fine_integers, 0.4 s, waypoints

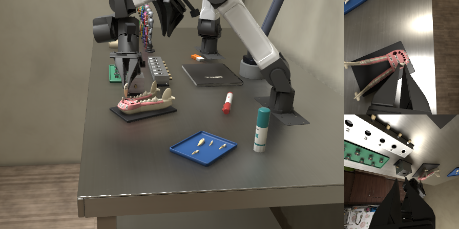R 306 -2 148, 41 38 -83, -68 73 0, 15. L 470 245 73, 10 58 -81, 97 -24 -5, 9. Camera 616 1250 425, -24 -89 -39, -97 24 4
30631,-247,14768,-9393,23916,2876,1463,46985,24470,7315,-21020,-16145,-6355,866

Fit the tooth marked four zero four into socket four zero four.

30628,-246,14769,-9394,23919,2872,1455,46945,24500,6731,-21026,-16163,-6385,762
